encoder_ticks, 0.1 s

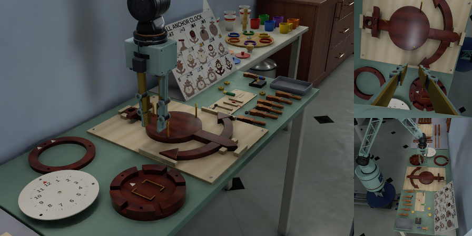R joints -11 31 114 -1 34 -80, 706 121 116, 2 -1 -100, -100 -3 -2, 42. Torso joints 38. Base. Camera 34 898 657, 53 -71 -46, -80 -60 -1
1928,2399,3343,2035,2440,1135,42,38,0,0,2048

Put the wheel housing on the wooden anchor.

1884,2380,3399,2048,2410,1164,42,38,0,0,2048
